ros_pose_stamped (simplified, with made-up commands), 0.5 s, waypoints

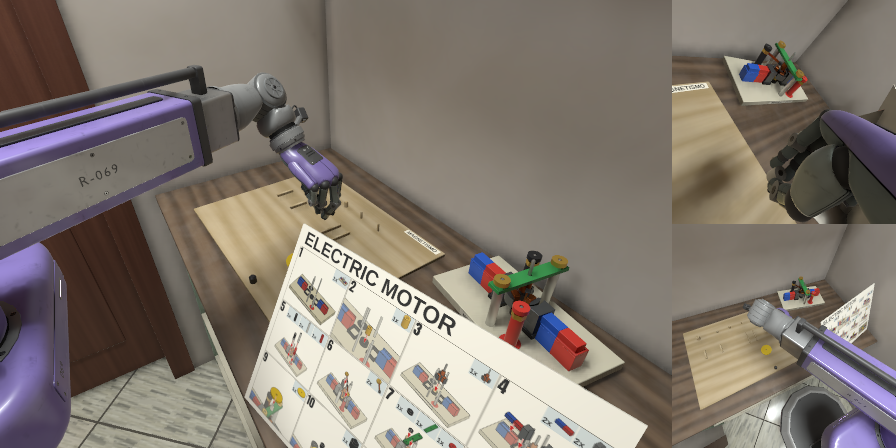R 579 148 177, -1 1 -100, 44 -90 -1, 6, tips 15 37 121, 24 60 122, 6 56 123, -8 28 64, -17 31 57. Base. Camera 282 -422 584, 41 72 -57, 86 -51 -3
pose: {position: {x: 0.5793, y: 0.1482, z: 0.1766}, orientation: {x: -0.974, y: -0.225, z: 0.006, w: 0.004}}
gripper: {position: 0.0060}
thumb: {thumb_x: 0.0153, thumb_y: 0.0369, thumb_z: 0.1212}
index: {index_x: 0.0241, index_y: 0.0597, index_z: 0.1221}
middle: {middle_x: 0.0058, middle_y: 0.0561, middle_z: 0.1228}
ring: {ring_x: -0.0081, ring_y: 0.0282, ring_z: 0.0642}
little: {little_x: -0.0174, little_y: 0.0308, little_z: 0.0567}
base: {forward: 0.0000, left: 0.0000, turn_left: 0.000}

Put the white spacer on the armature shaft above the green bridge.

pose: {position: {x: 0.7085, y: -0.0117, z: 0.1838}, orientation: {x: -0.974, y: -0.225, z: 0.003, w: 0.001}}
gripper: {position: 0.0000}
thumb: {thumb_x: 0.0155, thumb_y: 0.0489, thumb_z: 0.1163}
index: {index_x: 0.0228, index_y: 0.0535, index_z: 0.1204}
middle: {middle_x: 0.0053, middle_y: 0.0485, middle_z: 0.1190}
ring: {ring_x: -0.0084, ring_y: 0.0281, ring_z: 0.0632}
little: {little_x: -0.0168, little_y: 0.0309, little_z: 0.0572}
base: {forward: 0.0001, left: -0.0001, turn_left: 0.000}
